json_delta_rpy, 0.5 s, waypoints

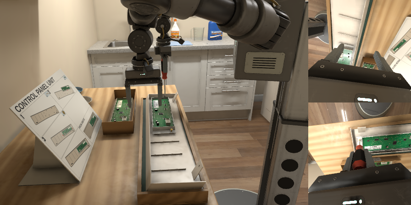R 450 -106 208, -1 -1 -100, -43 90 0, 28. L 418 309 201, -1 1 -100, 95 30 -1, 91. Base. Camera 171 1025 516, 26 -88 -38, -96 -27 -3

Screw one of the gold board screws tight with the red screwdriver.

{"right": {"position": {"x": 0.4, "y": -0.5, "z": 3.1}, "rotation": {"roll": 0.5, "pitch": 0.1, "yaw": 43.5}, "grip": 0.00}, "left": {"position": {"x": 0.7, "y": 0.0, "z": -0.1}, "rotation": {"roll": 0.0, "pitch": 0.2, "yaw": 0.0}}}
